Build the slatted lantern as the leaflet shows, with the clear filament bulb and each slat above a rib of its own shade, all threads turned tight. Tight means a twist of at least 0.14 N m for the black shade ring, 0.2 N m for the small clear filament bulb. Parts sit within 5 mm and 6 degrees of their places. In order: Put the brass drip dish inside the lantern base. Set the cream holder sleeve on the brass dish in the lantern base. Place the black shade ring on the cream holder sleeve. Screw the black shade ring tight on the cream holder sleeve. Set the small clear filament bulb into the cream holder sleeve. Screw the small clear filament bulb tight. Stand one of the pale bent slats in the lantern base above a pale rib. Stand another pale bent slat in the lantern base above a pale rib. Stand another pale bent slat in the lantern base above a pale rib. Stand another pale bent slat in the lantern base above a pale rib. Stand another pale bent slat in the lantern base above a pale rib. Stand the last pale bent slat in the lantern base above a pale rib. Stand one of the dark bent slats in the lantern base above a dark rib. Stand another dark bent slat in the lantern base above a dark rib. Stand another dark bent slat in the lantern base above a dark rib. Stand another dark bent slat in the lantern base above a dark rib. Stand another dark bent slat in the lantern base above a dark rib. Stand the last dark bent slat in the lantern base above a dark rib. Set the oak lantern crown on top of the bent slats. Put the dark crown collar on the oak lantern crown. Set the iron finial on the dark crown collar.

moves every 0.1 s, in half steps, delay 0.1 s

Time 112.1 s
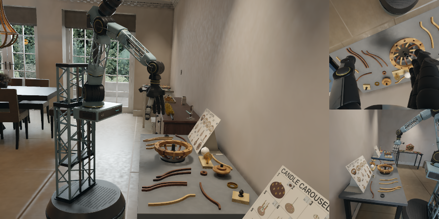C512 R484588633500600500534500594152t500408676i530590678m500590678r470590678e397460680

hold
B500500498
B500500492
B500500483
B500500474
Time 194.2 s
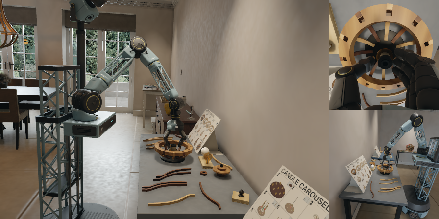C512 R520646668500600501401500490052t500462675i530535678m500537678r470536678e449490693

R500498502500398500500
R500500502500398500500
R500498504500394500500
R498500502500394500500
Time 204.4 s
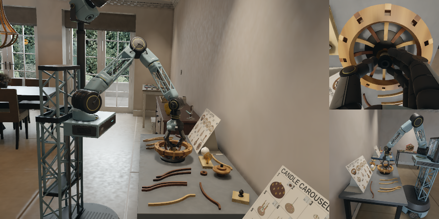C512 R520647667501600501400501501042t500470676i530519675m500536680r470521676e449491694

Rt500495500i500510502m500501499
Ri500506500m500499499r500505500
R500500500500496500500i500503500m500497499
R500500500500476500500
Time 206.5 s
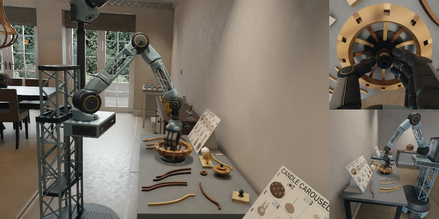C512 R520647668500600500449500414039t500468676i530528678m500531678r470529678e454484680

Rt500507497i500500499m500494498r500500499
Rt500515494i500497498m500489497r500497498
R500500500502502500500t500520492i500492497m500487496r500492497
R498500500502514500500m500487496r500494498
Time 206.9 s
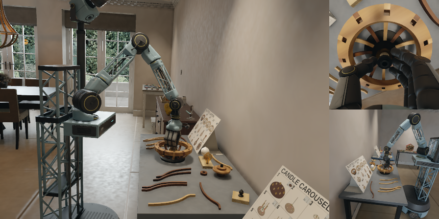C512 R521647668500600500449500414037t500471675i530525677m500531678r470526677e454484680

R498500500502526500500t500520493i500493499m500482496r500493499
R498500500500534500500i500495499m500482495
R496500500500532502500m500480495
R494500502500520502500t500519493i500497499m500478494r500497499
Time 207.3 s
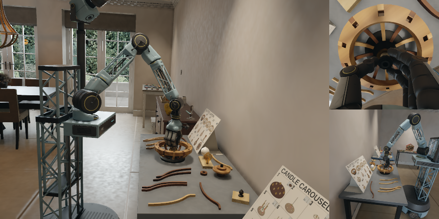C512 R521647668500600501437501423034t500475674i530516675m500532679r470517675e453485681

Ri500498500
hold
hold
R496500498502514500500
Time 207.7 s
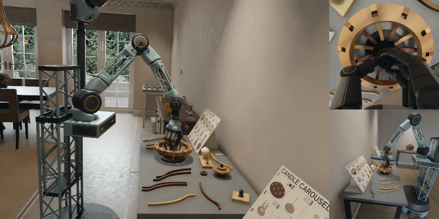C512 R521647668499600501430500428034t500475674i530514675m500532679r470515674e453486683

R496500498502526500500
R498500498500530500500
R498500498500528500500
R498500498500518500500
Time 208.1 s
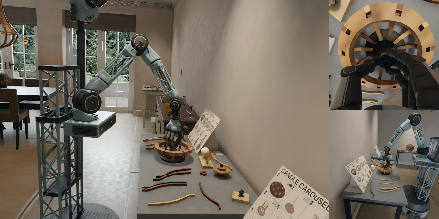C512 R521647668500600501421500438033t500475674i530513675m500532679r470515674e452486684

hold
hold
R498500496500516500500
R498500496500528500500
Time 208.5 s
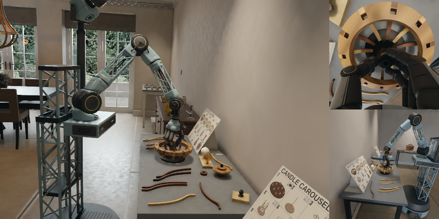C512 R521647669500600501417500444033t500476674i530513675m500532679r470515674e452487686

R498500496500532500500
R498500496500528500500
R498500496500520500500
Rt500518494i500499500m500477494r500499500
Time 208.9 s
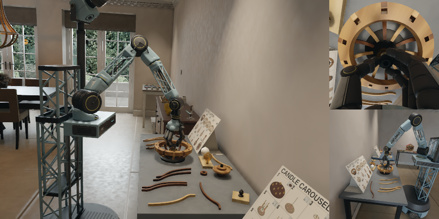C512 R521647668500600501409500459033t500475674i530513675m500532679r470515674e451488688

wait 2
Rt500509497m500488497
Rt500500499i500501500m500499500r500501500
Rm500501500
Rt500500499i500502500r500502500
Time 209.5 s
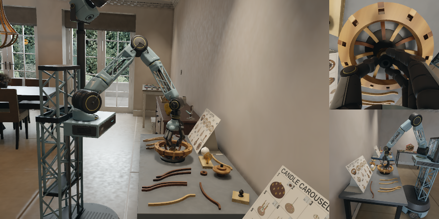C512 R521647668500600501408500462035t500474675i530513675m500533679r470514674e451488689

Rt500500499i500502500m500501500r500502500
Ri500502500m500501500r500502500
Rt500496500i500506500m500505499r500506500
Rt500490501i500516502m500507499r500514502
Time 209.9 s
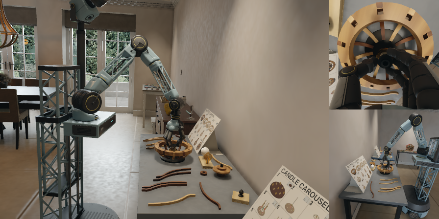C512 R521647668500600501407500463039t500472674i530515675m500534679r470516674e451488689

Rt500487501i500518503r500516503
Rt500491501i500515503m500502500r500514503
Rt500497501m500499500
Ri500504501m500497500r500504501
